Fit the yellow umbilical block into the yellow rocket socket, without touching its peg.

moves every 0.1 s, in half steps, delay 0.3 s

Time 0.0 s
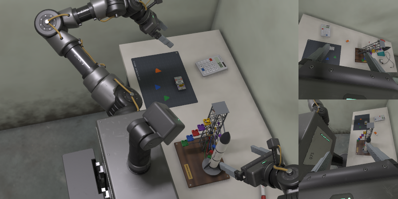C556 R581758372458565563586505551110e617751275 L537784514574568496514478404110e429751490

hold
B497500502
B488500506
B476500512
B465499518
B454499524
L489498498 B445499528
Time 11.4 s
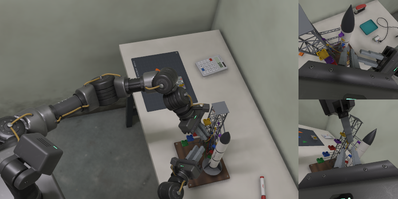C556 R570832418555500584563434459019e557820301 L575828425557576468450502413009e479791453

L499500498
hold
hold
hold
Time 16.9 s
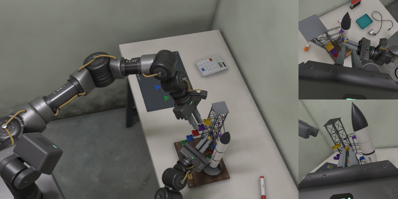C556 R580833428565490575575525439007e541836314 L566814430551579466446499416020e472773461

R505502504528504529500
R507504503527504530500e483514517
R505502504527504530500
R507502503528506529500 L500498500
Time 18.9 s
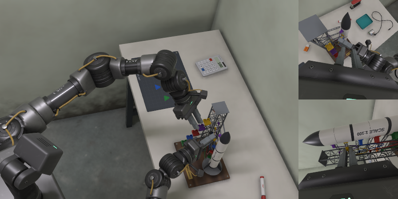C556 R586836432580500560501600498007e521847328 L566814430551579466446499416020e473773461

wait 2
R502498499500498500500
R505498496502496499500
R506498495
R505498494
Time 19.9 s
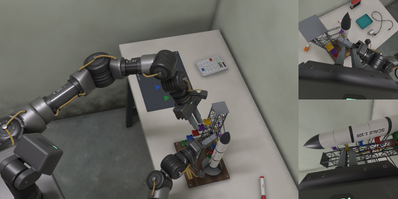C556 R587836431579500561500600500007e522847327 L566814430551579466446499416020e473774461

R506498491
R506498491
hold
hold
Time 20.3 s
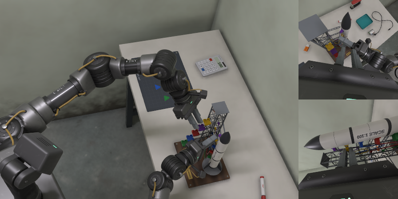C556 R587836430579500562500600500007e523847326 L566814430551579466446499416020e472773461

R505498494
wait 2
R506498491
R509498489
R511500487
R507500490
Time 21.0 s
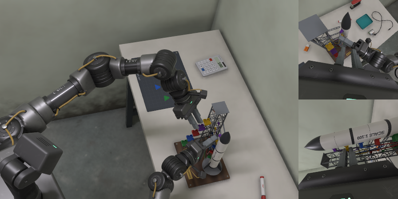C556 R587836430579500562500600500007e523847325 L566814430551579466446499416020e473773461

R507500490
hold
hold
hold
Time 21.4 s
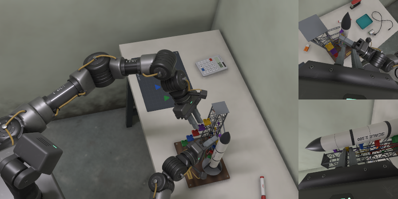C556 R588836430578500562500600500007e523848325 L566814430551579466446499416020e473773461

R505500494
R503500498
R502500499
R500500500
R500500500
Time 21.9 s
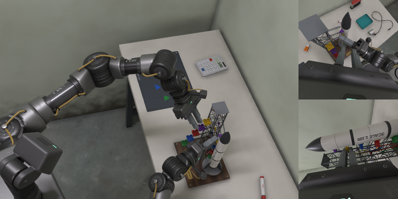C556 R588836430579500562500600500007e523847325 L566814430551579466446499416020e473773461

hold
hold
hold
R500500500500500500513
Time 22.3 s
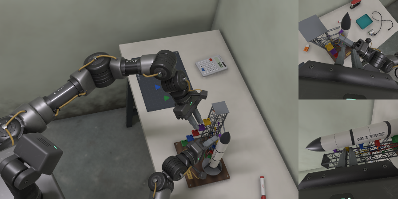C556 R588836430579500561500600500007e523847326 L566814430551579466446499416020e473773460

hold
hold
hold
R492498496
R482498488
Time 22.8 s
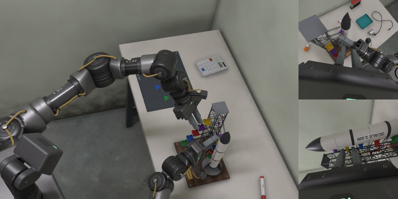C556 R588836430579500561500600500020e523847326 L566814430551579466446499416020e473774461

R464500477
R445500465e488526469
R430500457
R423500455
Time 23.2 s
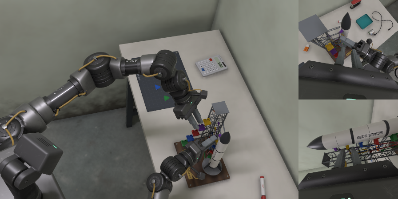C556 R584836428579500561500600500020e522849324 L566814430551579466446499416020e473773461

R431500459
R445498468
R465500479
hold
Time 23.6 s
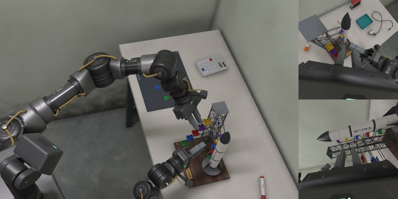C556 R571836419579500562500600500020e517855317 L566814430551579466446499416020e473774461

hold
hold
R500498500
hold
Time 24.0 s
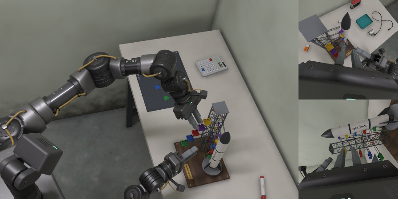C556 R566836416579500561500600500020e515857315 L566814430551579466446499416020e473773461

hold
hold
hold
hold
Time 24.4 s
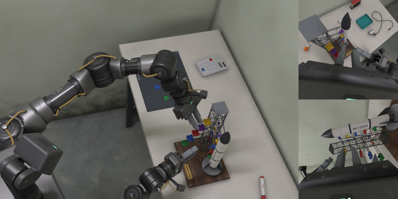C556 R566836416579500561500600500020e515857315 L566814430551579466446499416020e473774461

hold
hold
hold
hold
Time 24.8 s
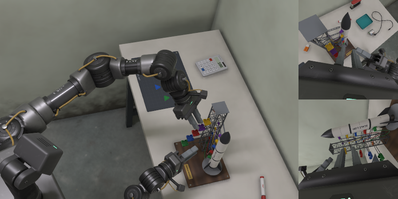C556 R566836416579500561500600500020e515857315 L566814430551579466446499416020e473774461

hold
hold
hold
hold
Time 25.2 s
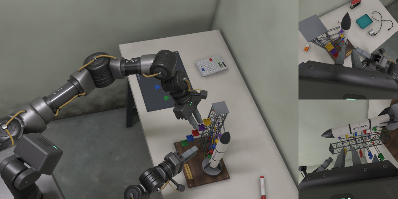C556 R566836416579500561500600500020e515857315 L566814430551579466446499416020e473774461

hold
hold
hold
hold
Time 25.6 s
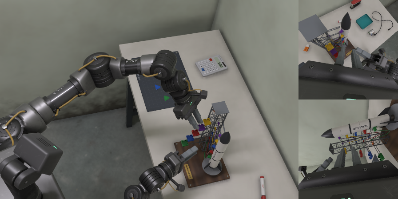C556 R566836416579500561500600500020e515857315 L566814430551579466446499416020e473774461

hold
hold
hold
hold
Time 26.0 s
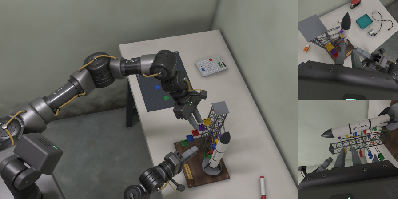C556 R566836416579500561500600500020e515857315 L566814430551579466446499416020e473774461

done
